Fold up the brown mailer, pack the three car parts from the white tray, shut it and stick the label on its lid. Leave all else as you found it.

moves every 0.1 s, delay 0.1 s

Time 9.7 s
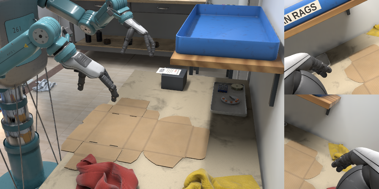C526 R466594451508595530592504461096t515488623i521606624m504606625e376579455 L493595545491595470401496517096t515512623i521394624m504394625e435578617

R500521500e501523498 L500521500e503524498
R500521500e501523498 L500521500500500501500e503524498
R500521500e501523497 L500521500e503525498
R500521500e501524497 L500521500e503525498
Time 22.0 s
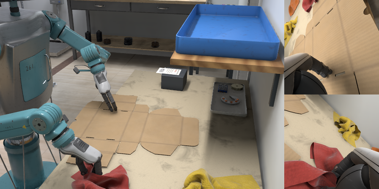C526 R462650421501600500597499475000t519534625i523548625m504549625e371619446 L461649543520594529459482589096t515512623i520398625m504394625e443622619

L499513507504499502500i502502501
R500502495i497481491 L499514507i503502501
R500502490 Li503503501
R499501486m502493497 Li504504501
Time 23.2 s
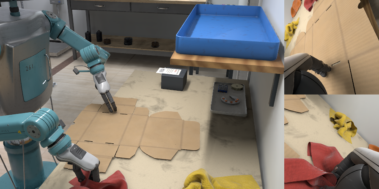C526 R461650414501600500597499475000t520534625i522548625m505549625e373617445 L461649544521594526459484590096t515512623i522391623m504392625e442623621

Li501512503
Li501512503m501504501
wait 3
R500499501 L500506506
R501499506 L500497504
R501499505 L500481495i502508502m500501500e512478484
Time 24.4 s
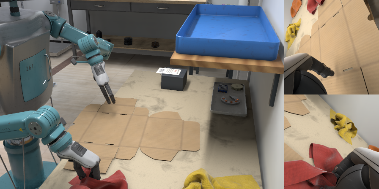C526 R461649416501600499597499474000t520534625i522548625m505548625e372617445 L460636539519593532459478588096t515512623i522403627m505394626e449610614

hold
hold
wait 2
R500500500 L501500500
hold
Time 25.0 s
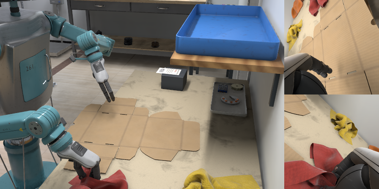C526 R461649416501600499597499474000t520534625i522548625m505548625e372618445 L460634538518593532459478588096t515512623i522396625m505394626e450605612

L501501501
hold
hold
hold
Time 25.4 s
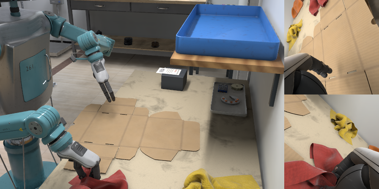C526 R461649416501600499597499474000t520534625i522548625m505548625e372618445 L461634538518593532459478588096t515512623i522396625m505394626e450606612

hold
R500501502 B500499500
R500500504 B500497500
R501500505 B500495500
R501501506 L500500499 B500493500
R502501509 B500491500
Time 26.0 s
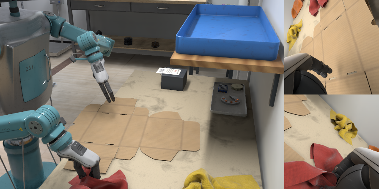C526 R461649416501600499597499474000t520534625i522548625m505548625e371618444 L460634537518593532459478588096t515512623i522396625m505394626e450606611

R502500510 B501490500
R502500511 B501489500
R503501513 B500487501
R503501514 B500486501
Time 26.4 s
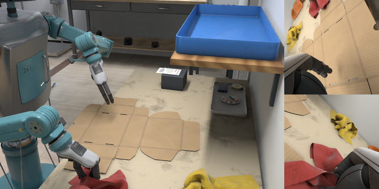C526 R461649416501600499597499474000t520534625i522548625m505548625e370619440 L459634533518593532459478588096t515512623i522396625m505394626e449606607

R503500514 B501486500
R504500515 B501485500
R504500516 B500484500
R503500516 B500484500
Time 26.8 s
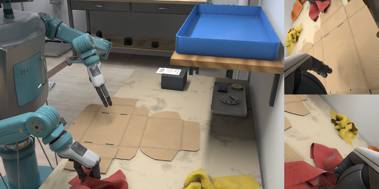C526 R462649416501600499597499475000t520534625i522548625m505548625e370621435 L458634527518593532458478588096t515512623i522396625m505394626e448605601

R503500516 B501484500
R504500517 B501484501
R504501516 B501484501
R503500515 B500485500
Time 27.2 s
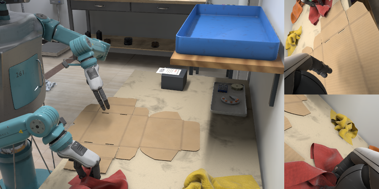C526 R461649417501600499597499475000t520534625i522548625m505548625e369622430 L457634520518593532458478588096t515512623i522396625m505394626e446606594

R503500515 B500485500
R503500514 B500486500
R503500513 B501487500
R503500512 B501488500
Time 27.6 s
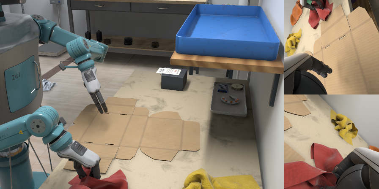C526 R461649416501600499597499475000t520534625i522548625m505548625e369624425 L455634513518593532458478588096t515512623i522396625m505394626e445605588

R503500511 B500490500
R502500509 B500491500
R501499508 B500492501
R501500506 B500494501
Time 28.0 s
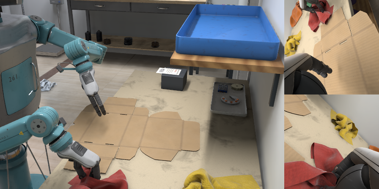C526 R461649417501600499597499475000t520534625i522548625m505548625e369625422 L454634509518593532458478588096t515512623i522396625m505394626e444606583

R501501504 B500496500
hold
hold
hold
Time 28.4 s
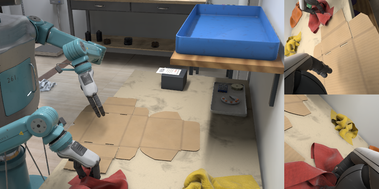C526 R461649417501600499597499475000t520534625i522548625m505548625e369625421 L454634507518593532458478588096t515512623i522396625m505394626e443606581

L501501488498503499500
L503503474496506498500
L504504460495508497500
L506505451493510496500
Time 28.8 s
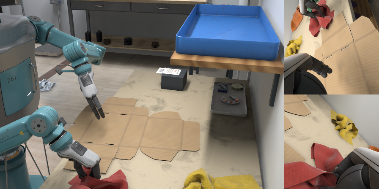C526 R461649417501600499597499475000t520534625i522548625m505548625e369625421 L454634502521594529462481590096t515512623i522396625m505394626e443606579

L506505446492512496500
L506506446492512496500e493492471
L506506446492512496500e496481472
L506507448492512496500e495476472
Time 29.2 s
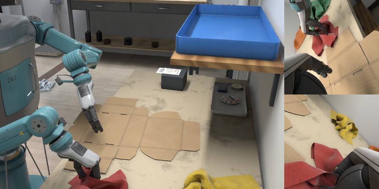C526 R461649417501600499597499475000t520534625i522548625m505548625e369625421 L458637480529594516476491597096t515512623i522396625m505394626e440604566

L505515456494510497500e492481474
L504524467496508498500e490490477
L503529482500504499500e490501483
L502529494502502499500e492508490
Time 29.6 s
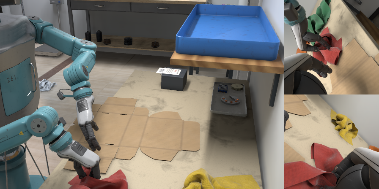C526 R461649417501600499597499475000t520534625i522548625m505548625e369625421 L460643461535594504490499599096t515512623i522396625m505394626e437596555

L500519499
L500507500500500500500
Li500498499
Li500497499
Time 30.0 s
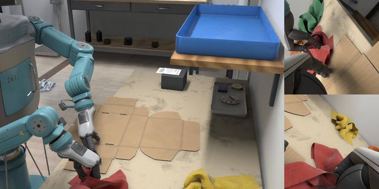C526 R461649417501600499597499475000t520534625i522548625m505548625e369625421 L460651459535593505491498600096t515512623i521396625m505394626e434599552

R501500500 L500502501501500500500
R504500501503500500500 L500506503503500500500
R508500503505500499500 L499510505504500500500i501498499
R512499504507500499500 L500512506504500500500
R515499504507500499500 L500514506505500501500
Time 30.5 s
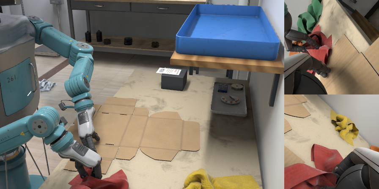C526 R463649417501600503597500475000t520534625i522548625m505548625e371625421 L460651460536593506491497600096t515512623i519392623m504393626e434599552

R519498505508500498500 Li503501501m501501500
R521499506509500498500 L501513504505499501500i504502501m501502500
R521499505508500498500 Li504503502m502503501
R520500504506500499500 Li505505502
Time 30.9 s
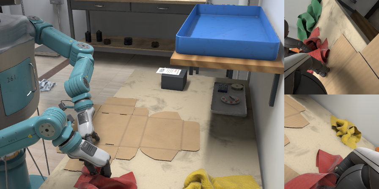C526 R470648421503599515597501475000t519534625i522548625m505549625e377624424 L460652461536593506491497600096t515512623i518390622m503391625e435599553

R518500502 L501512503i505507503m502504501
R517499501502500499500 Li505507503m502504502
R517499500 Li506507503m503504502
R516500499501501499500 Li506508503
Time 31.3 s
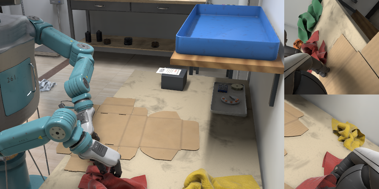C526 R477648422504598521597502476000t517533625i522547625m505549625e383622427 L460652460536593505491498600096t515512623i518391623m503392625e435600553

R516500499501501499500 Li507509503m503505501
R516499499501501499500
R511499499t502532487 Li507511504m503506501
Li508512504
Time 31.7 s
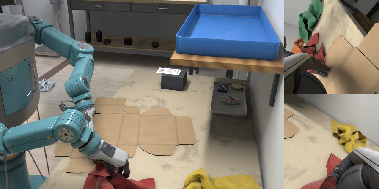C526 R482648423504597523597502475001t516532626i522546624m505550625e389620429 L461652461536593505490498599096t515512623i519390622m503393625e435599553

R503499498500500499500 Li508513505
Li508514505
Li508515505m503505501
Li508515505
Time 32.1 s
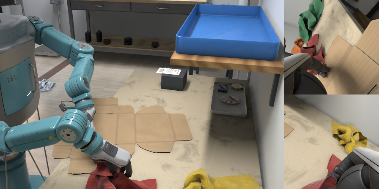C526 R483648423504597523597502476001t516532626i522546624m505550625e390619430 L461652461536593505490498599096t515512623i519391623m504393625e435599553

Li509516505
hold
R502499500 L497514505505501502500i509516505m503504501
R502500503 L497515505503501501500i508517505m502503501
R502501505 L498516506502502501500
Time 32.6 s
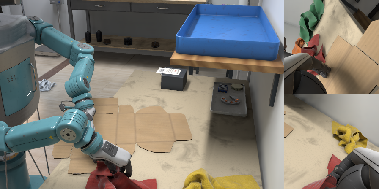C526 R483648423504597523597502476001t516532626i522546624m505550625e389619430 L461652460536593504489500599096t515512623i521393624m505395625e435600554

R504501506 L498516506502502501500m501501501
R507501507 L499516506503501501500i507515504
R511501508 Lm499498500
R514501508 Lt504499500i507513503m498497499
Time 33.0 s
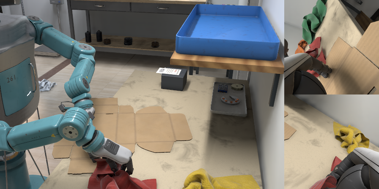C526 R484648426504597523597502476001t515532626i522546624m505550625e390620431 L460652460537593500490504599096t512513623i522396625m506397626e436601556

R516500507 Lt505499501
R517500506m499491495 Li507513503
R516500504 Lt505498501i507512503
R516500502 L498517503i507511503
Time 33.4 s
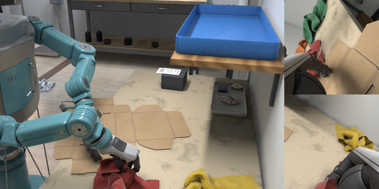C526 R489648430504597523597502476001t510531625i521544624m504550625e394618434 L461652461537593500489504599096t514514622i521397625m505394626e436601556

R517500501 Lt505497501i507510503
R517500500t511532488i498488493
R518499500 Li508509503
R518499500 Lt506496502
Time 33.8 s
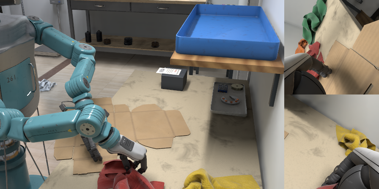C526 R494649430503597523597502476000t505531625i520541622m503550625e399614437 L461652461537593501489503599096t513514622i521397625m505394626e436601556

R518499501 Li508508502
R514499500 Lt507495502i509507502
Li509506502
Li509505502
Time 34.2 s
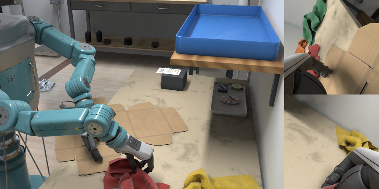C526 R499649431503597523597502476000t505531625i520541622m503550625e404608440 L461652461537593501489503599096t514513623i521398625m505394626e436601556

Lt507495502i509504502
Lt508495501i509504501
hold
Lt508496501i509504501
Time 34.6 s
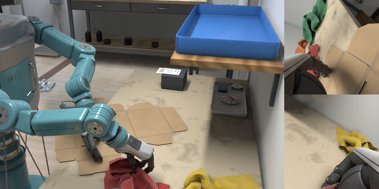C526 R499648431504597523597502476000t505531625i520540622m503550625e404608440 L461652461537593501489503599096t514512623i521396625m505394626e436601556

hold
Lt509496502
Lt509496501i510504502
hold
Lt509496500
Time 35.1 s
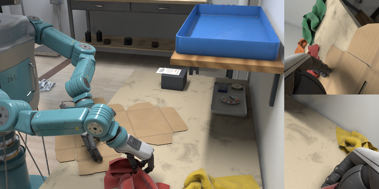C526 R499648431504597523597502476000t505531625i520540622m503550625e404608440 L461652462537593501490503599096t514512623i521396625m505394626e436601556

Lt511496501i509504501
Lt510495501i509503501
Lt509496501
Lt510496501
Li509503501
Lt510497500
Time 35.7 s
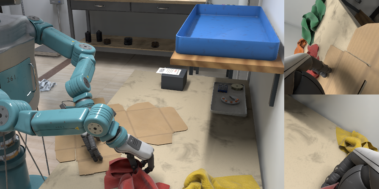C526 R499648431504597523597502476000t505531625i520540622m503550625e404608440 L461652462537593502490502599096t514511623i522395624m505394626e436601556

hold
hold
Lt506497500
Lt503496501
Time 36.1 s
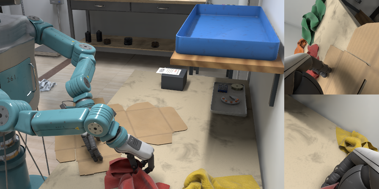C526 R499648431504597523597502476000t505531625i520541622m503550625e404608440 L461652462537593501490502599096t515511622i522394624m505394626e436601556

Lt504497501
Lt505497501
hold
R498498499 L497515501
R490496499 L497514501i508504501
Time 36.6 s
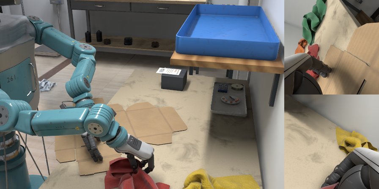C526 R499648431504597523597502476000t505531625i520541622m503550625e404608440 L461652462537593501490503599096t514511622i521394624m505394626e436601557

R485494498 L497509501
R483493498m502491496 L496504501
R483492498 L497495501
R484491498 L498487501i506502501
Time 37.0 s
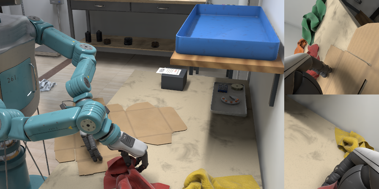C526 R494646431505597523597501475000t506533624i520541622m503550625e398614436 L461652461536593501490502599096t517510622i524396625m505394626e437601557

R490493499 L499487501t499501501
Lt496503501i496495499
Lt496503500i494495498
R500501500 Lt501503500i493496499
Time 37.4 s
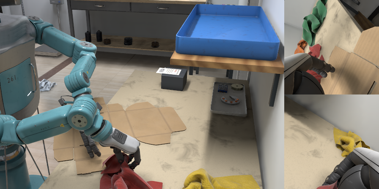C526 R489643430505597523597501475000t506533624i520541622m504550625e395616434 L460647462536593503491500600096t517510623i528398626m505394626e437599556

Lt500502500
hold
hold
Lt499500500
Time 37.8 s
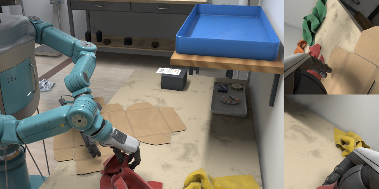C526 R489643430505597523597501475000t506533624i520541622m504550625e395616434 L460647462536593503491500600096t516512623i521394624m505394626e437598556

R500501501 L500500501 B500499500
R500501504 L500500504 B501497500
R500501508 L500501507 B502494500
R500501510 L500501510 B503491499
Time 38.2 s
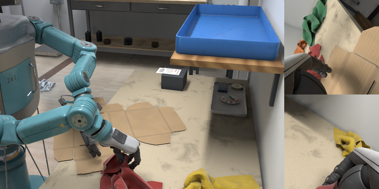C526 R489643430505597523597501475000t506533624i520541622m504550625e395617433 L460647462536593503491500600096t515512623i521394624m505394626e437598556

R500501512 L500501512 B504489499
R500500514 L500500514e507498514 B504488499
R500501516 L500501516e508498516 B505487499
R499500516 L500500516 B505486499
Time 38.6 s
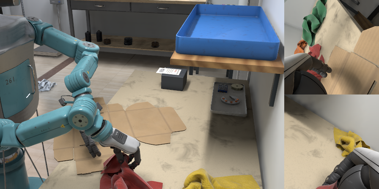C526 R490643430505597523597501475000t506533624i520541622m504550625e395618430 L460647462536593503491500600096t515512623i521394624m505394626e440599557

R500501516 L500501515 B505486499
R500500515 L500500515 B504487500
R500500515 L499500514 B504489500
R500500512 L500500512 B503491499
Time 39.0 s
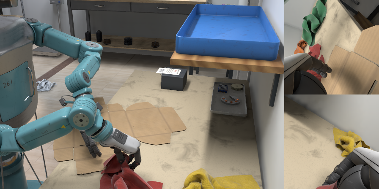C526 R490643430505597523597501475000t506533624i520541622m504550625e395620425 L460647462536593503491500600096t515512623i521394624m505394626e444599557

R500500509 L500501509 B503492499
R499500506 L500500506500499500500 B502494500
L500500503
hold
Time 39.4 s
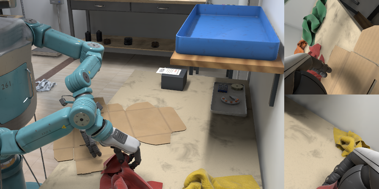C526 R490643430505597523597501475000t506533624i520541622m504550625e396621423 L461647462536593503491500600096t515512623i521394624m505394626e445599557

hold
R501500500
hold
hold
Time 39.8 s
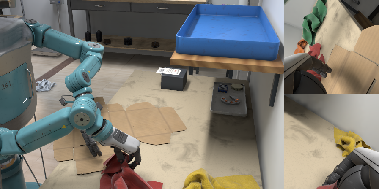C526 R490643431505597523597501475000t506533624i520541622m504550625e396621423 L461647463536593503491500600096t515512623i521394624m505394626e445600557

hold
hold
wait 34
R496498500502500500500 L508500491502501501500
R492496500504500499500 L515501482504501501500
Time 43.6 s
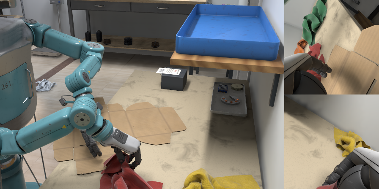C526 R490643431505597523597501475000t506533624i520541622m504550625e396621423 L461647462536593503491500600096t515512623i521394624m505394626e445600557

R490495499505500499500 L515502480505501501500
R490495499504500499500 L511505486505501501500
R492494500503500500500 L507510495506501501500
R493494500 L503514503506501500500
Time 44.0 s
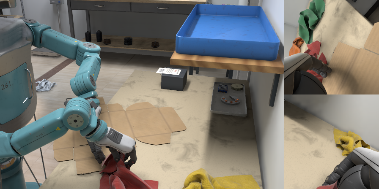C526 R486641431506596529597501475000t506533624i520541622m504550625e393623421 L466649456534594509492493599096t515512623i521394624m504394626e442597547

R493494500 L500515506506500500500
R494494501 L500519507507500500500
R497492500 L501519506i503504502
R499490500 Li503505502
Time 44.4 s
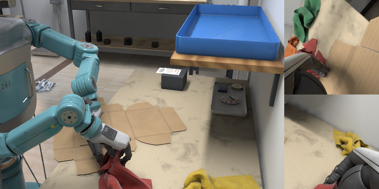C526 R483638431506595530597502475000t506533624i520541622m504550625e391624420 L466650456535593513493489599096t515512623i518390622m503392625e441597545

R500488500 L502518505i504506503m502502501
R500487500 Li504507503
R500487500 Li505507503
R500486500 Lm503502501
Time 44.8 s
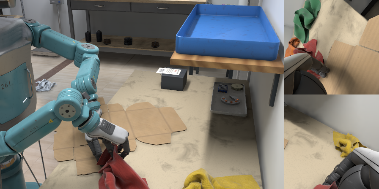C526 R482634432506595530597502475000t506535624i520543623m504551626e392623419 L466651456535593511494491599096t515512623i517391623m503393625e442598546

R500485500 Li506508503
R500485500 Li506509503
R500488499 Li506510504m503503502
Li507512504
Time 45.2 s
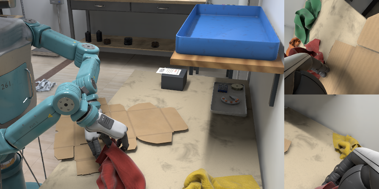C526 R481630433506595530597502475000t505536624i520543623m504551626e393621419 L467650456535593510494491599096t515512623i518390622m503392625e442598546

Lm503504502
Li507513505m503504502
Li507514505
Li508514505
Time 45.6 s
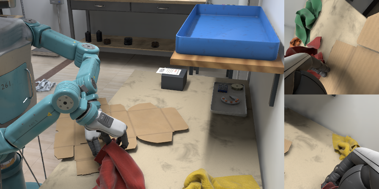C526 R481629433506595530597502475000t505536624i520543623m504551626e393621419 L467650456535593510494492599096t515512623i519391623m504393625e442598546

Li507515505m502504501
hold
R503499498499500500500 Li507515504
R505506496497500501500 L500517507508499501500i507515505
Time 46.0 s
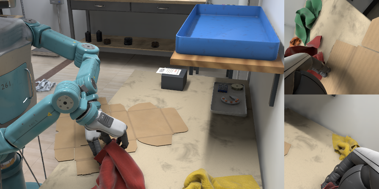C526 R481629433506595530597502475000t505536624i520543623m504551626e393621419 L467650456535593510493492599096t515512623i520392623m505394625e442598546

R507513494496500501500 L500516506507499501500m501503501
R508519494497500501500 L500514505i507516505
R507522494497500502500 L500513504507500502500i507517505
R506523493 L500511504506500501500m500502501
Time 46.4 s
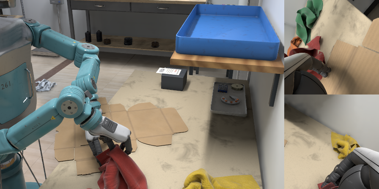C526 R484634430506597525597501475000t505536624i520543623m504551626e393621419 L467650456535593510493492599096t515512623i521393624m506395626e442598546

R506521492498500501500 L500510504505500501500m499501500
R506521492 L500509504505500501500m498499499
R507520491 L500508503504500501500m498498499
R507520491 L499507502i504511503
